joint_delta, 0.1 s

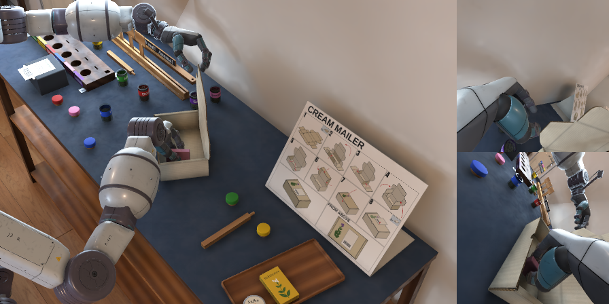R joints 67 27 -61 101 42 -59 -22, 723 58 47, 40 -10 -91, 24 97 0, 11, tips 22 42 153, 30 74 154, 5 73 154. L joints 72 51 -51 70 125 -41 5, 873 302 180, 0 -88 -47, -100 0 0, 24, tips 21 -36 153, 29 -80 154, 6 -80 154. Torso joints 490. Base. Camera 454 -1179 1324, 24 66 -71, 94 -34 0

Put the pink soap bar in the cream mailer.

R495500499496496508497489t500503499i500498499m500499499 L500500500500500500500501t500500500i500500500m500500500 B500500500
